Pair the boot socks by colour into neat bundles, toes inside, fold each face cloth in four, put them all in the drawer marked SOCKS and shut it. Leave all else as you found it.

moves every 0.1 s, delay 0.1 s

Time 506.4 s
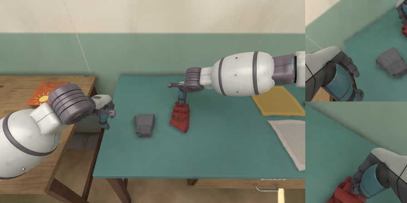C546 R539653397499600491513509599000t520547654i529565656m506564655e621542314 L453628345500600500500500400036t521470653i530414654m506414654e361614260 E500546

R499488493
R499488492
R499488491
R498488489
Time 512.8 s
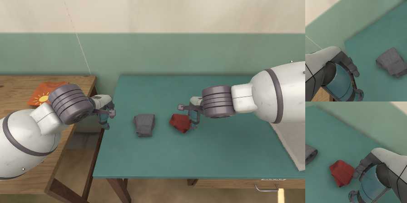C546 R545634349499600494513506599036t521530653i530586654m506586654e646533290 L453628345500600500500500400036t521470653i530414654m506414654e362614259 E500546

R523488502502496500500e518496474
R524488503502497500500e521497471
R526490503502497500500e520498470
R528491504502497500500e519500469
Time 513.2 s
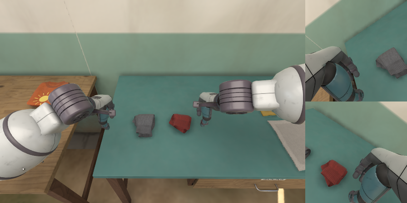C546 R554629349500600496509504600036t521530653i530586654m506586654e652532281 L453628345500600500500500400036t521470653i530414654m506414654e361614259 E500546

R530493505502497500500e517501469
R530494506501497500500
R528496507501497500500e514508472
R525498507501498500500e512514475
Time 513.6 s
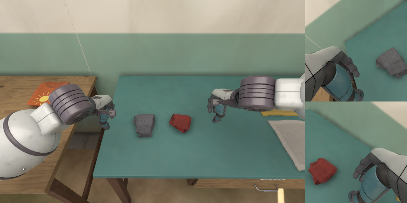C546 R568626352500600499503501600036t521530653i530586654m506586654e661534266 L453628345500600500500500400036t521470653i530414654m506414654e361614260 E500546

R519499506501498500500e509511481
R513499504e505502489
R506500502501500500500
hold
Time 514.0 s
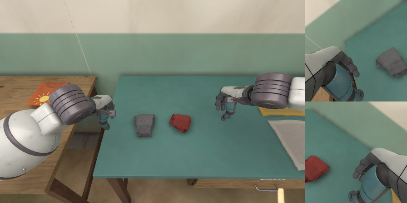C546 R575625354500600500501500600036t521530653i530586654m506586654e664536260 L453628345500600500500500400036t521470653i530414654m506414654e361614260 E500546

R500500500
L500500500
hold
hold
R494500501500499500500t500498500i500502500m500502500 L502500502500501500500t500502500i500498500m500497500
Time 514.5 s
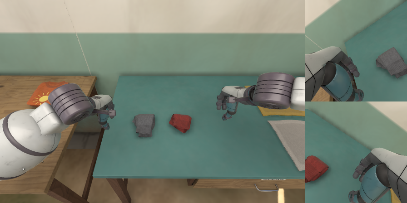C546 R575625354500600500501500600036t521530653i530586654m506586654e664536260 L453628345500600500500500400036t521470653i530414654m506414654e361614260 E500546

R486500503 L506499505
R477500505500498500500t500498500i500502500 L510499509500502500500m500498500
R471501506500497500500 L513499513500503500500
R468501506500496500500 L515499513500503500500
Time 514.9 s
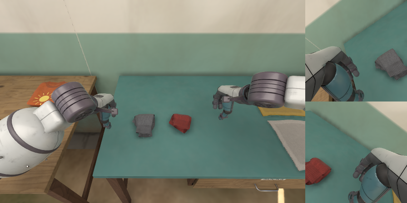C546 R568625356500600500499500600040t521528653i530588654m506588654e660535268 L456627348500600500497500400040t521472653i530412654m506412654e365615264 E500546

R467500506500497500500e483494531 L515498513500503500500
R467500505500497500500e482493531 L514497512500504500500
R467499505500497500500e482495529 L514497512500504500500
R468500505500496500500e482498527 L515499512500503499500
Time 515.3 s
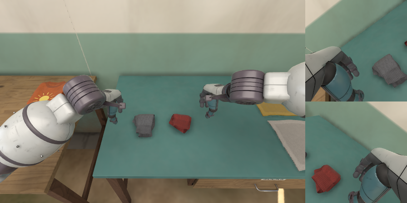C546 R554625358500600500494500600040t521528653i530588654m506588654e653533281 L462626353499600499492499400040t521472653i530412654m506412654e371617271 E500546

R468500506500496500500e481497527 L515498513501503499500
R468501506500497500500e480499527 L515499513501503500500
R468499506500497500500e479499526 L514497513501503500500
R471499505500497501500e481498522 L512498511500503500500
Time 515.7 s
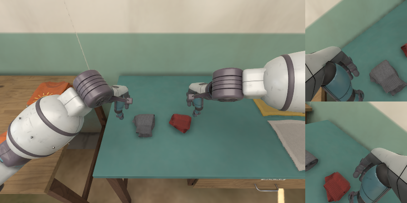C546 R540625360501600500489500599040t521528653i530588654m506588654e644532292 L468626359500600500488500401040t521472653i530412654m506412654e376617277 E500546

R476501504 L510500508500503500500
R483500503501498500500 L508498506
R489500502 L506498504
R494500501 L503499502
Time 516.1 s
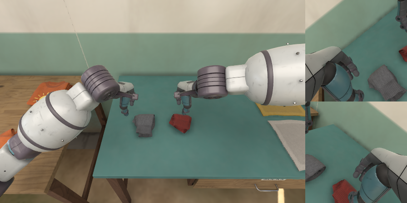C547 R531625362501600500486500599040t521528653i530588654m506588654e639532298 L472625362500600500485500401040t521472653i530412654m506412654e379618280 E500546

hold
hold
hold
B500499500
B500498500
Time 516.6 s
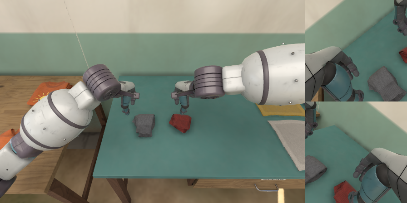C546 R530625362500600500486500599040t521528653i530588654m506588654e638532299 L473625362500600500485500401040t521472653i530412654m506412654e380618280 E500546

B500496500
B500494500
B500492500
B501491500
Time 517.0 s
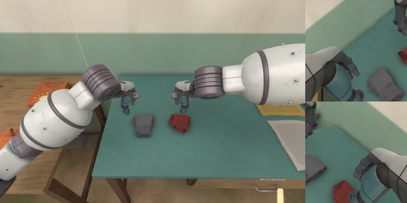C546 R530625362500600500486500599040t521528653i530588654m506588654e639532299 L473625362500600500485500401040t521472653i530412654m506412654e380618280 E500546

B501489500
B501486500
B500484500
L501500500 B500483500
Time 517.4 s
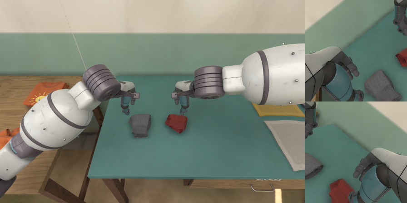C546 R530625362500600500486500599040t521528653i530588654m506588654e640532299 L473625362500600500485500401040t521472653i530412654m506412654e381618280 E500546

B501481500
B501479500
B501478500
B501476500
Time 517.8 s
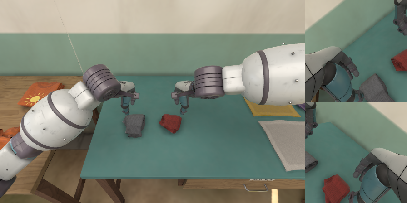C546 R530625362500600500486500599040t521528653i530588654m506588654e640532299 L473625362500600500485500401040t521472653i530412654m506412654e381618280 E500546

B501474499
B501473499
B501471500
B501470500
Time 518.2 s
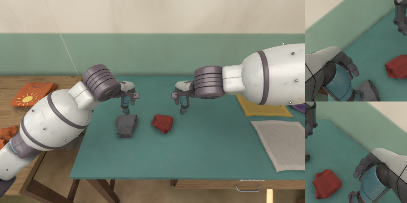C546 R530625362500600500486500599040t521528653i530588654m506588654e640532299 L473625362500600500485500401040t521472653i530412654m506412654e381618280 E500546

B501469500
B501467500
B502466500
B502465500
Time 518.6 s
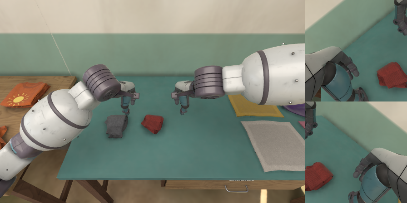C546 R530625362500600500486500599040t521528653i530588654m506588654e640532299 L473625362500600500485500401040t521472653i530412654m506412654e382618280 E500546

B501464500
B501463500
B502462499
B502461499
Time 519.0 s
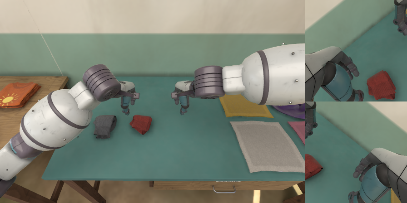C546 R530625362500600500486500599040t521528653i530588654m506588654e641532299 L473625362500600500485500401040t521472653i530412654m506412654e382618280 E500546

B501460500
B501460500
B502460500
B502459500
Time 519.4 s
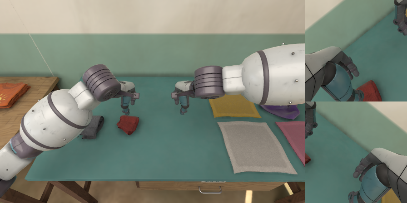C547 R530626362500600500486500599040t521528653i530588654m506588654e638532299 L473625362500600500485500401040t521472653i530412654m506412654e379618280 E500546

B502459500
B501459500
B501458500
B502458500
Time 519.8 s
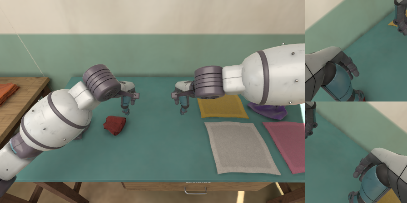C547 R530626362500600500486500599040t521528653i530588654m506588654e641532299 L473625362500600500485500401040t521472653i530412654m506412654e382618280 E500546

B502458499
B502459499
B502459500
B502459500
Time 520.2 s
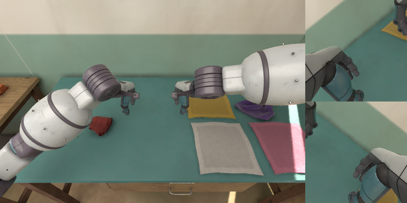C546 R530625362500600500486500599040t521528653i530588654m506588654e640532299 L473625362500600500485500401040t521472653i530412654m506412654e382618280 E500546

B501459500
B501460500
B501461500
B502461500
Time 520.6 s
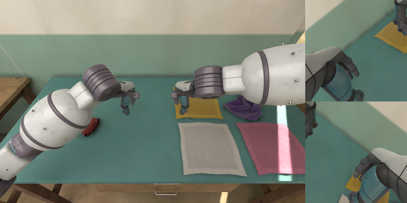C546 R530625362500600500486500599040t521528653i530588654m506588654e640532299 L473625362500600500485500401040t521472653i530412654m506412654e381618280 E500546

B502462500
B502463500
B501464499
B501465499
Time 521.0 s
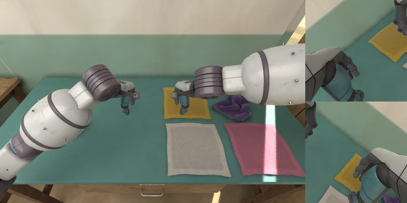C547 R530625362500600500486500599040t521528653i530588654m506588654e640532299 L473625362500600500485500401040t521472653i530412654m506412654e381618280 E500546

B501466500
B501467500
B501469500
B501470500
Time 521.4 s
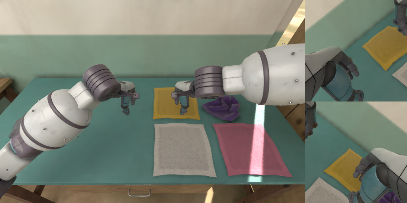C546 R530625362500600500486500599040t521528653i530588654m506588654e638532299 L473625362500600500485500401040t521472653i530412654m506412654e379618280 E500546

B502471500
B501473500
B501475500
B501476500
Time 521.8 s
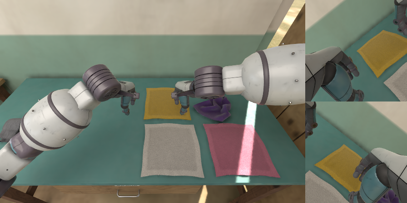C547 R530625362500600500486500599040t521528653i530588654m506588654e639532299 L473625362500600500485500401040t521472653i530412654m506412654e381618280 E500546

B501477500
B501479500
B501481500
B501483499
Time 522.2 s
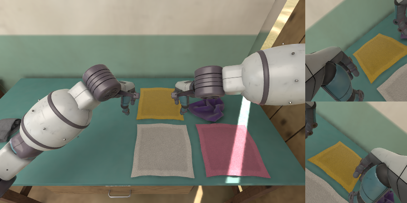C546 R530625362500600500486500599040t521528653i530588654m506588654e639532299 L473625362500600500485500401040t521472653i530412654m506412654e380618280 E500546

B500485499
B500487500
B500489501
B501491500
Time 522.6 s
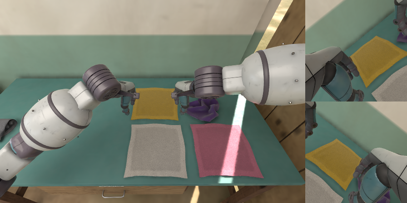C546 R530625362500600500486500599040t521528653i530588654m506588654e638532299 L473625362500600500485500401040t521472653i530412654m506412654e379618280 E500546

B501492500
B500494500
R500500500 B500496500
hold
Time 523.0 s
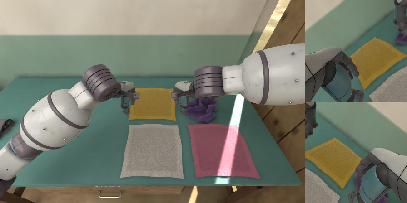C547 R530626362500600500486500599040t521528653i530588654m506588654e638532298 L473625362500600500485500401040t521472653i530412654m506412654e379618280 E500546

hold
hold
hold
hold
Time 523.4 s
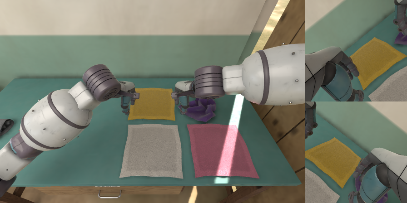C546 R530625362500600500486500599040t521528653i530588654m506588654e639532299 L473625362500600500485500401040t521472653i530412654m506412654e380618280 E500546

hold
E497504
E486514
E476525
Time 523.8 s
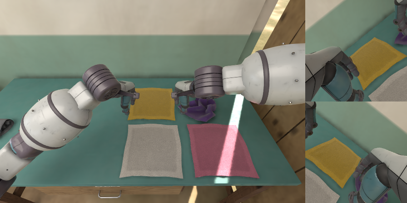C547 R529625362500600500485500599040t521528653i530588654m506588654e638532300 L472625362500600500485500401040t521472653i530412654m506412654e379618279 E500546

E475525
hold
hold
hold
